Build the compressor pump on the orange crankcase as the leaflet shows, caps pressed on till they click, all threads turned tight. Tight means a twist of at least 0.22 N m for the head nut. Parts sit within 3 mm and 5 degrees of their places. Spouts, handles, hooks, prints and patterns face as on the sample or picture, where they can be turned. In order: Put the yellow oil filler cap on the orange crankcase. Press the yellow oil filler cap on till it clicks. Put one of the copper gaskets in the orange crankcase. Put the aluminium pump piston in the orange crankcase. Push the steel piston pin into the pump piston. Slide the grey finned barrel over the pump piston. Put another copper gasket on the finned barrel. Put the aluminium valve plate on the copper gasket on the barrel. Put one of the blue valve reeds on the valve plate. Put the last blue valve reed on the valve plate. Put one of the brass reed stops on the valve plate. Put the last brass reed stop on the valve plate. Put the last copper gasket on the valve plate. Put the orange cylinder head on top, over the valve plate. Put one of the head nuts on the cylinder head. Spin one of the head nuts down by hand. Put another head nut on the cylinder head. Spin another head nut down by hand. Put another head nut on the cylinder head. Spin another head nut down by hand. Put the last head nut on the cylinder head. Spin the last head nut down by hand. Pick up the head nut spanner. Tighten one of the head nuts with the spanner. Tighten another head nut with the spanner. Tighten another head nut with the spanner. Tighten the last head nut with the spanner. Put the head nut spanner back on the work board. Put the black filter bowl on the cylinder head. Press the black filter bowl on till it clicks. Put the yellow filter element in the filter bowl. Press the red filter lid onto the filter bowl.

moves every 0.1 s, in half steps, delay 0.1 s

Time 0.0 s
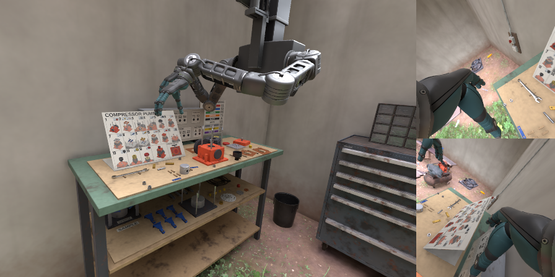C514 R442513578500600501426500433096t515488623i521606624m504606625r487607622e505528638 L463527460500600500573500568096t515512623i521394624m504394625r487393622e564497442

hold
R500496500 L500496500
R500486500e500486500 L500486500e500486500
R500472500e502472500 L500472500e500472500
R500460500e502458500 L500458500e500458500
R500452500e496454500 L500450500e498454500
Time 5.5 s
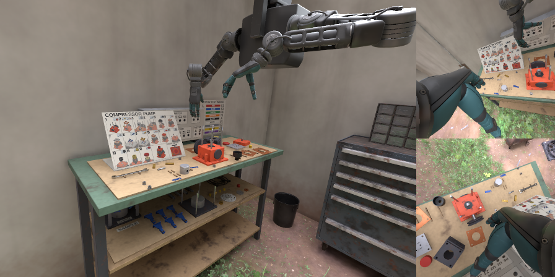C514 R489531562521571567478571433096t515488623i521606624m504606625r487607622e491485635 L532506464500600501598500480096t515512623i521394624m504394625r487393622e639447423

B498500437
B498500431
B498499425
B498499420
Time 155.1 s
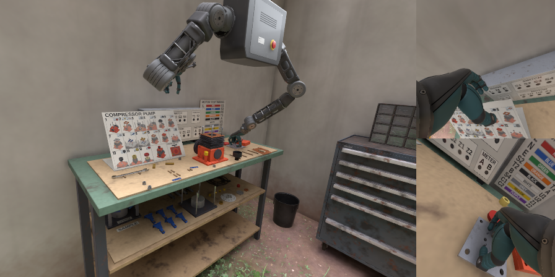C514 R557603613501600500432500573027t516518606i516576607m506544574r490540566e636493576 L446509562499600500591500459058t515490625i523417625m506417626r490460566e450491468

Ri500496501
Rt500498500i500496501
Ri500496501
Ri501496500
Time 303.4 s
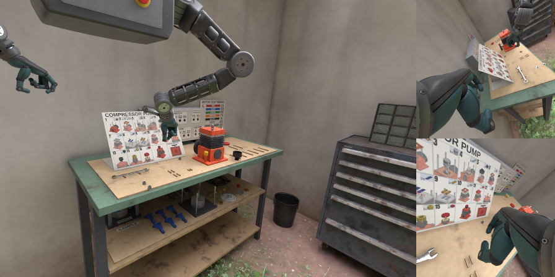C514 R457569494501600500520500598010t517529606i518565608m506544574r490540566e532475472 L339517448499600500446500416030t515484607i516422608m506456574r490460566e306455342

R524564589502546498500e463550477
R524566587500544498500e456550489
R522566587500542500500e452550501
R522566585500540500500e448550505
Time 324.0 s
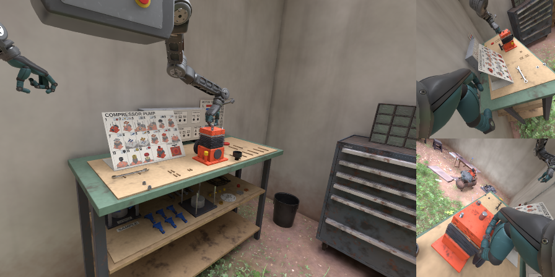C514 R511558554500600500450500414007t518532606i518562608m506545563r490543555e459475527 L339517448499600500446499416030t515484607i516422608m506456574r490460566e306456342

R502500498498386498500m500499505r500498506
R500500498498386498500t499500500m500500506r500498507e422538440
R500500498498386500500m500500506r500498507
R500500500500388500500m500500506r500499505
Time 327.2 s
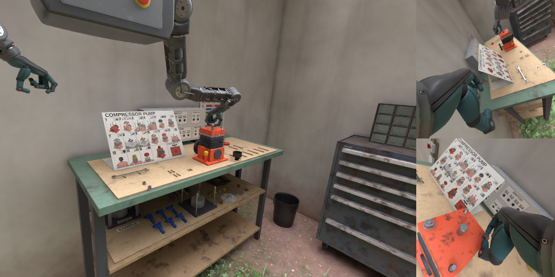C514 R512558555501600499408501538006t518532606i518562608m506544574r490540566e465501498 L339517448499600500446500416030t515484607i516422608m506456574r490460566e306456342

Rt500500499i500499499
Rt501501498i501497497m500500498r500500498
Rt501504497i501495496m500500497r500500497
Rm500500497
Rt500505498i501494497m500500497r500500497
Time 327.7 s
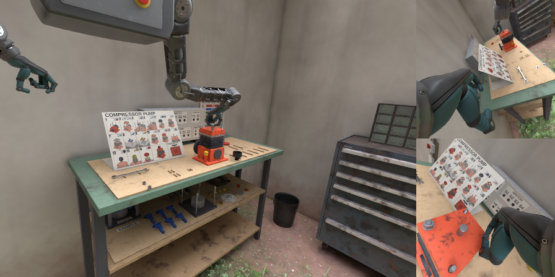C514 R512558555501600499408501538003t518535605i518561608m506544572r490540563e465501498 L339516448499600500446500416030t515484607i516422608m506456574r490460566e306456342

Rm500500497r500500497
R500500498500530500500m500500497
R498500498500578502500m500500497r500500497
R498500498502612502500m500500497e396484503
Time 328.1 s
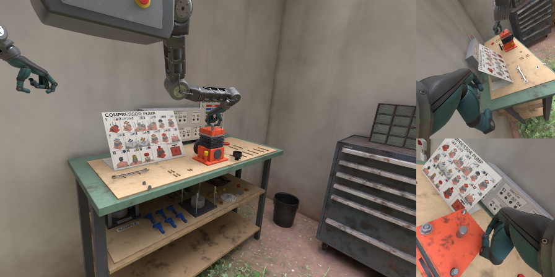C514 R512558555501600499414501551002t517535605i518561608m506544568r490540560e464501498 L339516448499600500446500416030t515484607i516422608m506456574r490460566e306456342

R498500498502620500500m500500497r500501497
R498500498500616500500e384458515
R500500498500610500500t502505498i501495498m500501498e389434539
R500500500500606500500m500501498r500501499e398398573
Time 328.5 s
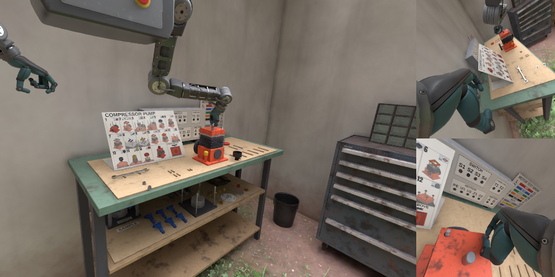C514 R512558554500600499478501598001t516535605i518559607m506544565r490541557e442496499 L339517448499600500446499416030t515484607i516422608m506456574r490460566e306456342

R496500500500604498500e412384576
R496500500498604498500
R496500500498608500500e446382559
R498500502500616500500
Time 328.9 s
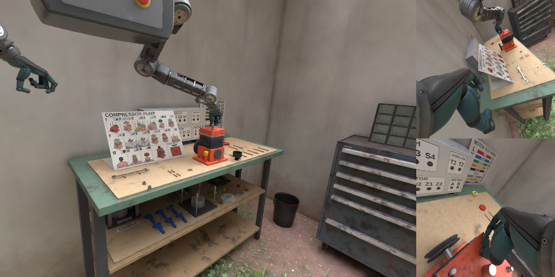C514 R512558553500600499549501587002t517535606i519559607m506545563r490542556e425476512 L339517448499600500446499416030t515484607i516422608m506456574r490460566e306456342

R498500502500620498500e521336601
R498498504498612498500
R496498506498580500500
R498498506498546500500
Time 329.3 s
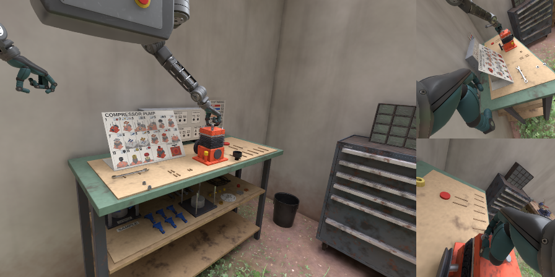C514 R511558553500600500596500527002t517534606i519558607m506545563r490542556e427447530 L339517448499600500446500416030t515484607i516422608m506456574r490460566e306456342

R500500506498526500500
R502498506500522500500
R502498506500522500500e518484508
R502500506500522500500
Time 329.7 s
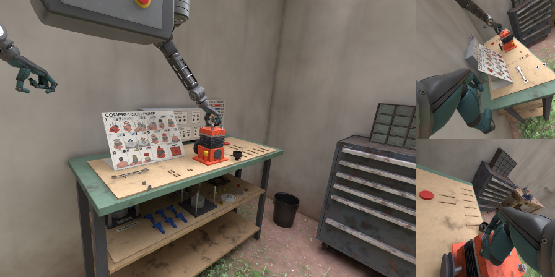C514 R511558553500600499600500507002t517534606i519558607m506545563r490542556e436437536 L339516448499600500446500416030t515484607i516422608m506456574r490460566e306456342

R500500506500524500500
R502500506500522500500
R502498506500522500500t502507497i500497499r499501499
R502498506500522500500
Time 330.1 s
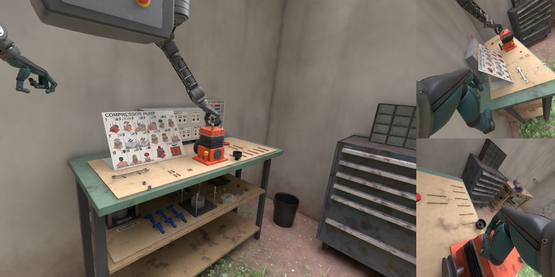C514 R511558553500600499600499491002t517534606i519558607m506545563r490542556e438436536 L339517448499600500446499416030t515484607i516422608m506456574r490460566e306455342

R502498506502530500500e516500506
R504500506502562500500e526508509
R504498506502596500500e538520511
R506498506500616500500e542540507
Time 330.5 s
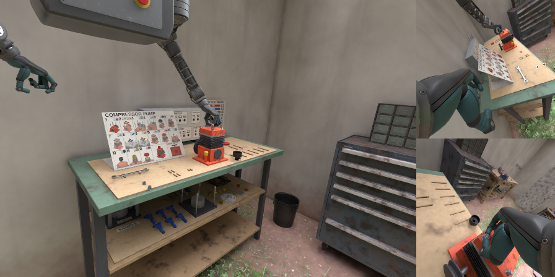C514 R510558554501600499587499450002t517535606i518559607m506545563r489543555e442437538 L339516448499600500446499416030t515484607i516422608m506456574r490460566e306456342

R506498506500620500500e540560501
R506500506502620500500t503506497e544574497
R506500506502620500500e552576493
R506500506502620500500e562574492
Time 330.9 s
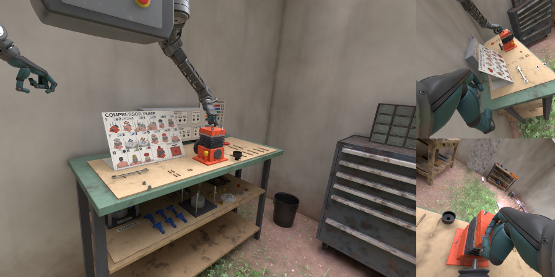C514 R510558554501600499521499402002t517535606i518559608m506545563r489543555e450450538 L339517448499600500446500416030t515484607i516422608m506456574r490460566e306456342

R506500506502618500500e570562492
R506500504502618500500t502507497i501495498e572544494
R508500504502612502500
R508500502502586502500
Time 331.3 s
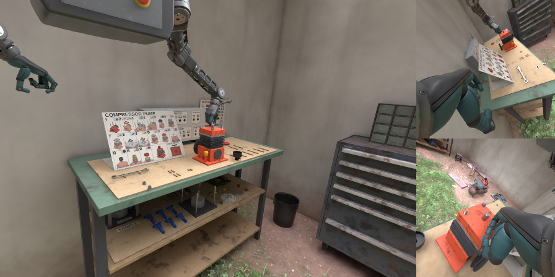C514 R510558555501600499443499418002t518535605i518560608m506545563r489543555e464458536 L339516448499600500446500416030t515484607i516422608m506456574r490460566e306456342

R506500502504554500500
R504500500504526498500
hold
hold
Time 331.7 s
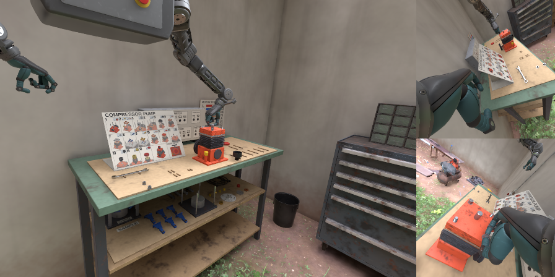C514 R511558555501600500424500435001t518536605i518560608m506545563r489543555e467456537 L339516448499600500446500416030t515484607i516422608m506456574r490460566e306456342

Rt501504498i501496498
Rt500501500i500499500
R504500500500500500500t500499500i500501500
Rt500498500i500502500
Rt500498500
Ri500501500
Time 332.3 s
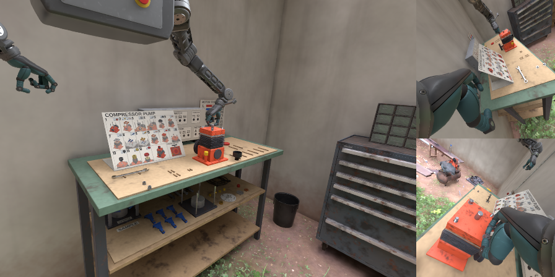C514 R511558555501600500424500435004t518534606i518562608m506545563r489543555e468456537 L339516448499600500446500416030t515484607i516422608m506456574r490460566e306456342

R500500500500490500500t500499500
R498502498500450500500
R494502496500410502500
R494502496498390502500
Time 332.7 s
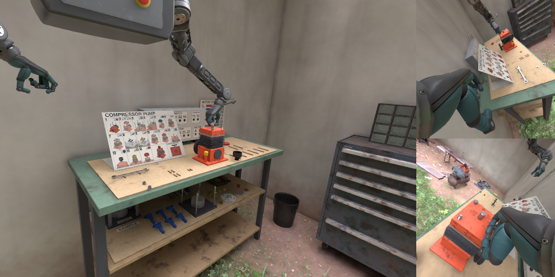C514 R511558555500600500440500420005t518533606i518563608m506545563r489543555e466457537 L339517448499600500446500416030t515484607i516422608m506456574r490460566e306456342

R498500498498388500500t500499500m500499504r500499503
R500500498500386498500
R498502498502386498500
R500500498500386498500
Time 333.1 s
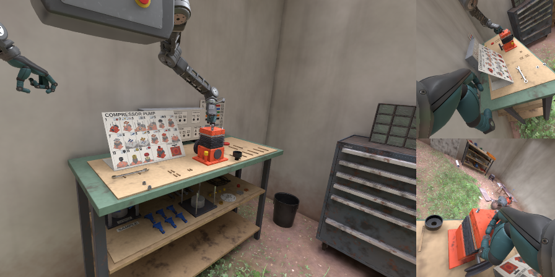C514 R511558554499600500515500401006t518532606i518563608m506544566r489542558e448461533 L339516448499600500446499416030t515484607i516422608m506456574r490460566e306456342

R502500500500388498500
R502500500500386498500e407508448
R502500498500390498500
R502498498500406498500
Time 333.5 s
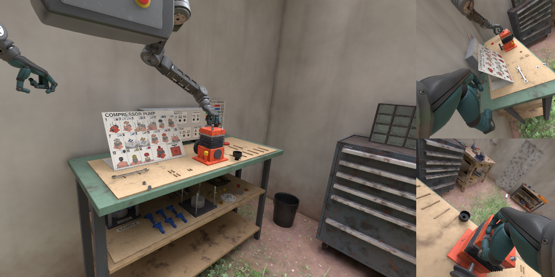C514 R511558554499600499581500442006t518532606i518563608m506544567r489542558e429462524 L339517448499600500446499416030t515484607i516422608m506456574r490460566e306456342

R502498500502422500500
R502500502502430500500e492452516
R502500500500444498500m500500501r500499501
R502500500500458498500m500500502r501499503e527436543
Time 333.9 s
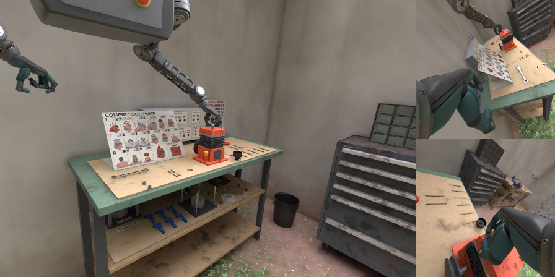C514 R511558554499600500600501493006t518532606i518563608m506544567r489542558e421457522 L339516448499600500446499416030t515484607i516422608m506456574r490460566e306456342

R508498494498470498500m500500502e523460531
R506498494498472498500m500500502e477542467
R502500496500470498500r500500501e446602417
R500502498500466500500t498502499e453626391
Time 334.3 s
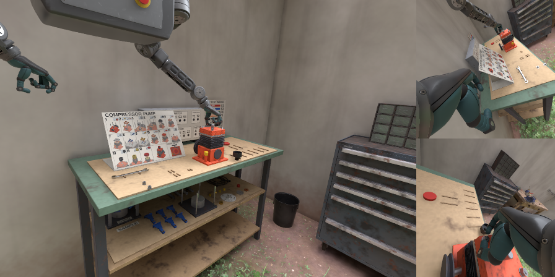C514 R511558554501600499599500515007t519531607i518563608m506544569r490541561e422452525 L339516448499600500446500416030t515484607i516422608m506456574r490460566e306456342

R502498504502468500500e475628383
R500500504500466500500e499636368
R498502502500464502500t499503499e528638357
R498502502500460502500e556630351
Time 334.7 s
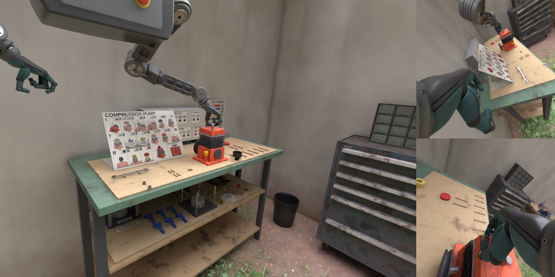C514 R512558554501600500592499540008t518530607i518563608m506544570r490541562e418484495 L339516448499600500446499416030t515484607i516422608m506456574r490460566e306456342

R494504500500466502500e557594383
R494504498t500504498
hold
hold
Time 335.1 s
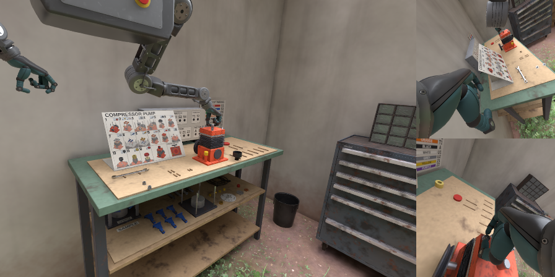C514 R512558554501600500585500553006t517532606i518563608m506544570r490541562e424496481 L339516448499600500446499416030t515484607i516422608m506456574r490460566e306456342

hold
hold
Rt500499500i500496500m500500505r500499504
Rt501500500i500498499m500500504
Rt501502499i501496498m500500501r500500502
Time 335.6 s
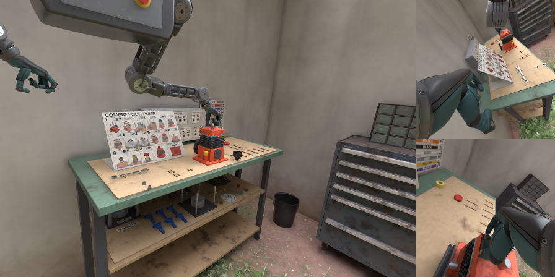C514 R511558553500600500585500553005t517533606i518562608m506544571r490541563e425496480 L339516448499600500446500416030t515484607i516422608m506456574r490460566e306456342

Rt501505498i501496497m500500497r500500497
Rr500500497
Rt500506498i500495498m500500497r500500497
Rm500500497r500500497
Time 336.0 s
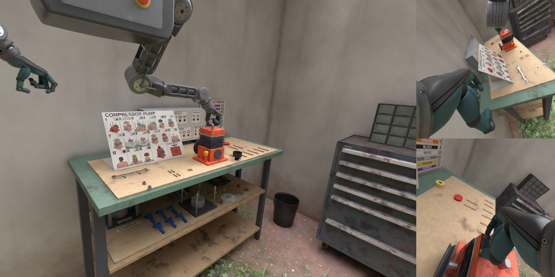C514 R511558553500600500585500553003t518534605i519559607m506544571r490540563e425496480 L339516448499600500446500416030t515484607i516422608m506456574r490460566e306456342

Rm500500497
R500500500500502500500i501495498m500500497r500501497
R500500500500528500500m500500497r500501497
R502502498500564502500m500500497e464448573
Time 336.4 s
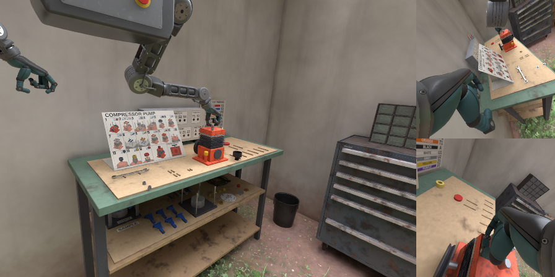C514 R512558553500600500585500553002t518534606i518559607m507544567r490541559e424496480 L339516448499600500446499416030t515484607i516422608m506456574r490460566e306456342

R502500498500588500500t500504498m500500497r500501498e457412617
R502500498498592500500m500501498e473394633
R500502498498592500500t500506498r500501499e499400626
R498502498498596500500m500501499r500501499e527412617
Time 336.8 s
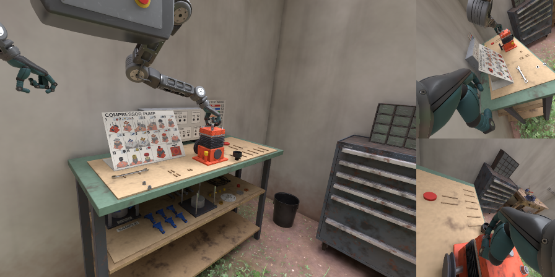C514 R511558553500600500600500503002t518534606i519558607m507544563r490542556e418481500 L339516448499600500446500416030t515484607i516422608m506456574r490460566e306456342

R498502498498604500500e551434601
R498502500498612500500
R498502500500616500500
R498502500500616500500
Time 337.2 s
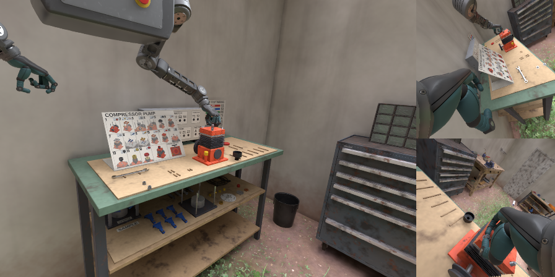C514 R511558554500600500578500437002t518535606i518559607m507545563r490543556e426467520 L339516448499600500446500416030t515484607i516422608m506456574r490460566e306456342

R498502500500618502500e603494551
R498502500500618502500
R498502500500618502500
R498502500500616502500
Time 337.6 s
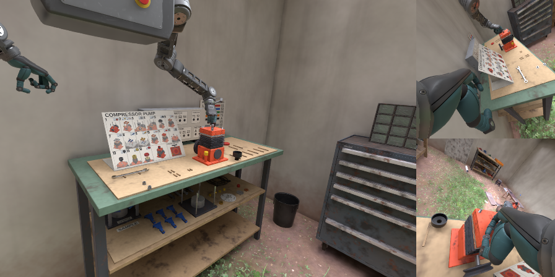C514 R511558554500600500506500400002t518535606i519559607m507545563r490543556e446466530 L339517448499600500446500416030t515484607i516422608m506456574r490460566e306456342

R500502502500616500500t501504498
R500500502500616500500t500503498i500496498
R500500502500616500500t500504498
R500502502502616500500t500502499i501497499
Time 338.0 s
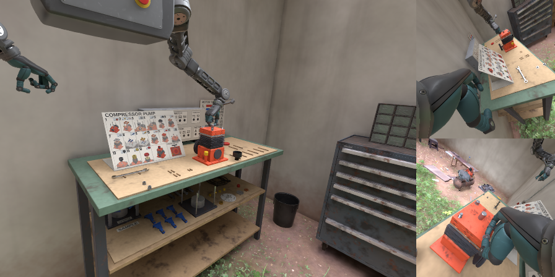C514 R511558554500600499431500427002t518534606i518559607m507545563r490543556e464461535 L339516448499600500446500416030t515484607i516422608m506456574r490460566e306456342

R500502502500616500500i500498499m500500502r500499502
R500500502500616500500e512476508
R502500502500616500500t499503499i500497499
R502502500500616498500t500504499
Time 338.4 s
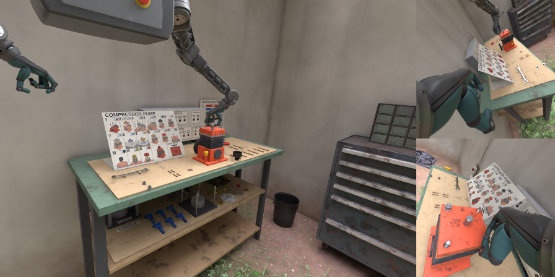C514 R511558555500600500400500501003t518534606i518559607m507545564r490542557e471455538 L339517448499600500446500416030t515484607i516422608m506456574r490460566e306456342

R502500500500616500500t500505498i501496498m500500499r500501499e502448514
R502500500500616500500i501495498
R502500500500616500500t500506498
R500500500500588500500m500500499r500500499
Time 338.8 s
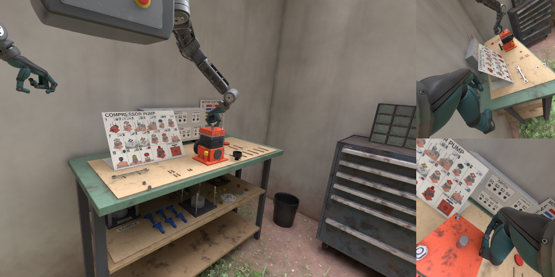C514 R511558555499600500441500581003t518534606i519559607m507545564r490543557e471442541 L339517448499600500446500416030t515484607i516422608m506456574r490460566e306456342

R500500500500542500500
hold
hold
Rt501504498i500497498
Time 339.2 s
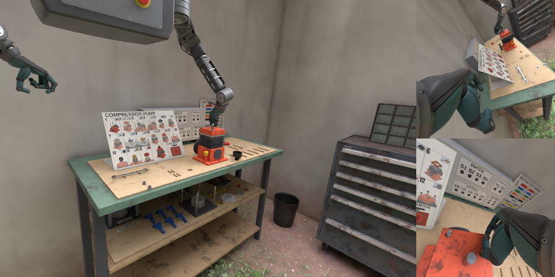C514 R511558555499600500467500594003t516534606i518559607m507545563r490543556e471439541 L339516448499600500446500416030t515484607i516422608m506456574r490460566e306456342

R500502500500500500500t500501499i500499499
Rt500499500i500501500
Rt500497500i500502500
R500498502t500498500
R500488502
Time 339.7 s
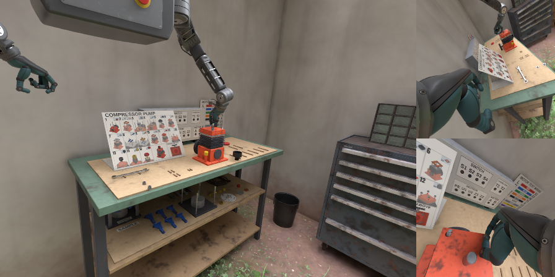C514 R511558555499600500467500594005t516532606i518560607m507545563r490543556e471439541 L339516448499600500446500416030t515484607i516422608m506456574r490460566e306456342

R500474500
R500456500
R500448500i500501500m500499504r500499503
R500456500t501500500m500498507r500499505
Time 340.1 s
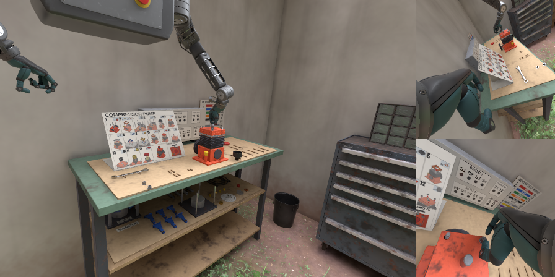C514 R511552555499600500467500594006t516531606i518561607m507545563r490543556e469433542 L339516448499600500446500416030t515484607i516422608m506456574r490460566e306456342

R500470500m500498507r500499505
R500486500m500500506r500499506
Rm500501505r500499505
Rr500499504
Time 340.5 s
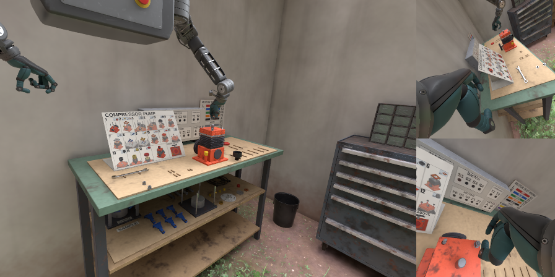C514 R511546555499600500467500594006t517531606i518562607m507543571r490541563e467430542 L339516448499600500446500416030t515484607i516422608m506456574r490460566e306456342

hold
hold
R498498498
R490492496500494500500
R478484491500486500500
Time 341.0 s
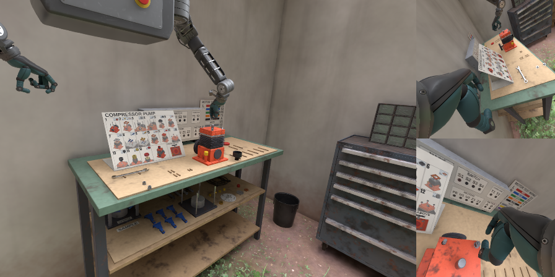C514 R511546555499600500467500594006t517531606i518562607m507544574r490540566e467430542 L339516448499600500446500416030t515484607i516422608m506456574r490460566e306456342

R456470483500474500500
R437456476500464500500
R423448472500456500500
R419444470500454502500
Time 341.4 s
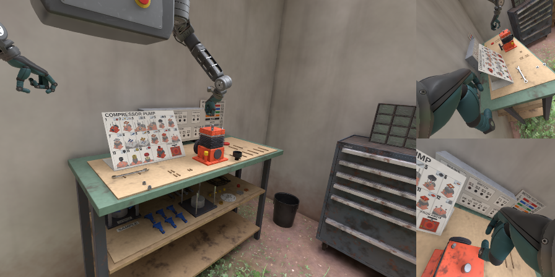C514 R503541552499600500452500587006t517531606i518562607m507544574r490540566e460427542 L339517448499600500446500416030t515484607i516422608m506456574r490460566e306456342

R417444468500452502500
R415446468498452500500e421466478
R413450466498450500500e417468472
R413452464500450500500e417468466
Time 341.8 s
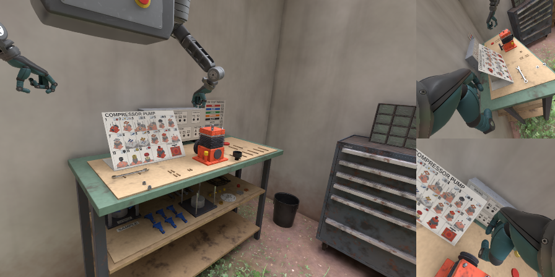C514 R486529545499600500425500567006t517531606i518562607m507544574r490540566e445419539 L339516448499600500446499416030t515484607i516422608m506456574r490460566e306456342

R411456464500448502500e417470460
R409458464500448502500
R409462466500448500500
R411464464500448500500
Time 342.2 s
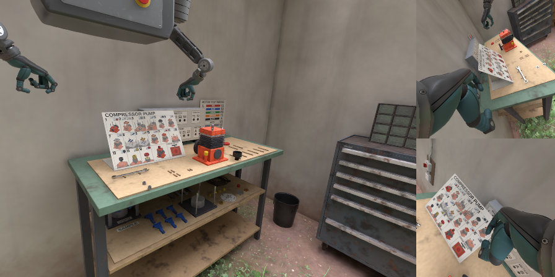C514 R468520538499600500407499536006t517531606i518562607m507544574r490540566e428413531 L339516448499600500446499416030t515484607i516422608m506456574r490460566e306456342

R419468468498452500500e449448445
R433474472498460500500e479434457
R454480483500474500500e501442474
R470488487500484502500e500464484
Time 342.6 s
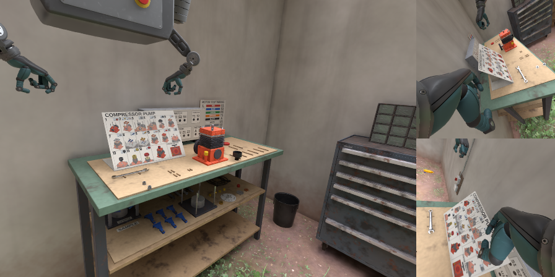C514 R450513531500600500400500500006t517531606i518562607m507544574r490540566e417399518 L339516448499600500446500416030t515484607i516422608m506456574r490460566e306456342

R486496494498492502500e504484496
hold
R500500502500500500500
hold
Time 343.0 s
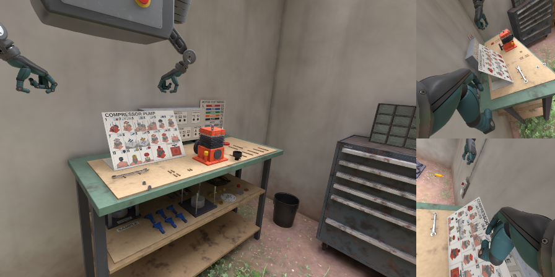C514 R447512530499600499400499495006t517531606i518562607m507544574r490540566e417397517 L339516448499600500446500416030t515484607i516422608m506456574r490460566e306456342

R500500500 L502502500t501495500i500506500
L512508500t502488499i501512500
L526518501i502512500
L548534501t500500499i500500499
